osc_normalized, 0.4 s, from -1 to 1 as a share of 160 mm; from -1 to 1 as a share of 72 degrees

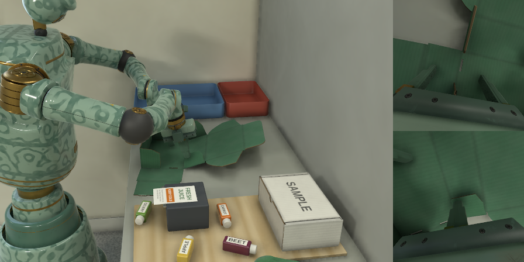R 535 -45 35, 26 5 -96, 95 -19 24, 0. L 497 137 18, 41 -7 -91, -18 -98 0, 100. Base. Camera 438 -1324 714, 9 90 -42, 99 -11 -1

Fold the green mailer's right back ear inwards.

[-0.041, -0.156, 0.153, 0.052, 0.021, 0.010, 1.00, 0.000, 0.000, 0.000, 0.000, 0.000, 0.000, -0.83, 0.000, 0.000, 0.000]
